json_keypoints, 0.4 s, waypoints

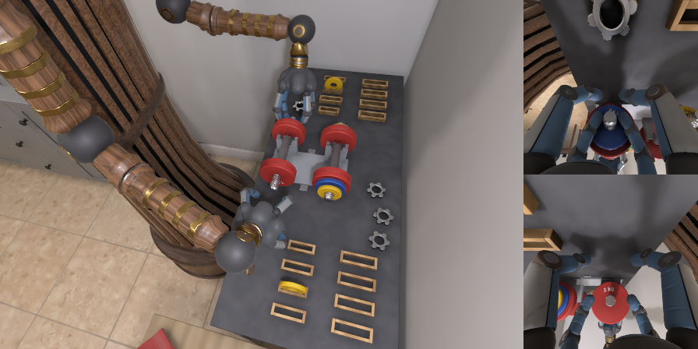R 438 -208 852, 1 67 -74, -71 53 47, 102, tips 0 -61 179, 61 0 179, 0 61 179, -61 0 179. L 440 143 865, 0 -46 -89, 71 63 -32, 48, tips 0 35 179, 35 0 179, 1 -33 178, -33 1 178. Base. Camera 583 -547 1621, -21 50 -84, 96 26 -9
{"right": {"points": [437.5, -287.8, 941.5, 481.9, -240.0, 823.6, 395.0, -175.3, 880.8], "thumb": [0.0, -61.2, 179.1], "index": [61.3, 0.4, 178.5], "middle": [-0.4, 60.9, 178.5], "ring": [-61.1, 0.2, 178.6]}, "left": {"points": [440.0, 197.5, 972.0, 464.5, 164.3, 854.2, 416.2, 121.2, 876.2], "thumb": [0.0, 34.8, 178.8], "index": [34.7, 0.3, 178.5], "middle": [1.4, -33.3, 178.1], "ring": [-33.1, 1.0, 178.1]}, "base": [0.0, 0.0, 0.000]}

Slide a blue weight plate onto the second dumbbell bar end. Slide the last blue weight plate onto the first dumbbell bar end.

{"right": {"points": [438.5, -288.0, 941.3, 481.8, -239.9, 823.2, 395.6, -175.2, 881.4], "thumb": [0.0, -60.9, 178.4], "index": [61.7, 0.4, 178.6], "middle": [-0.3, 61.3, 178.6], "ring": [-61.2, 0.8, 178.5]}, "left": {"points": [440.4, 201.1, 971.8, 470.4, 174.1, 851.1, 410.6, 120.4, 877.9], "thumb": [0.0, 42.8, 178.8], "index": [43.7, 0.3, 178.5], "middle": [-1.6, -46.7, 179.5], "ring": [-46.2, -1.1, 179.5]}, "base": [0.3, -0.1, -0.001]}
